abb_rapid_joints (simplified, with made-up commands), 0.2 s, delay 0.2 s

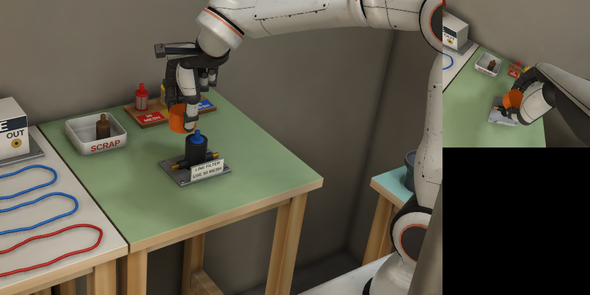R joints -22 1 112 -44 46 44, 601 156 145, -1 1 -100, 97 -23 -1, 48, tips 21 32 177, 34 100 178, 8 100 178, -14 60 80, -31 59 73. Torso joints 454. Camera -466 824 873, 68 -49 -54, -54 -84 8
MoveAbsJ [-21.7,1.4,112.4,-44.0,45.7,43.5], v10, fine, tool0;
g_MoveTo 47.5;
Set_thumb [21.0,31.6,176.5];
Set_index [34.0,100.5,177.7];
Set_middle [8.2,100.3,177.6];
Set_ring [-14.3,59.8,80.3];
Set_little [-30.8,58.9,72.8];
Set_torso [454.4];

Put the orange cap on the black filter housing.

MoveAbsJ [-17.7,0.6,116.8,-43.1,40.3,43.4], v100, fine, tool0;
g_MoveTo 33.1;
Set_thumb [24.5,69.8,165.4];
Set_index [31.6,81.2,172.8];
Set_middle [7.8,80.1,170.7];
Set_ring [-14.4,61.2,79.5];
Set_little [-30.2,58.9,72.7];
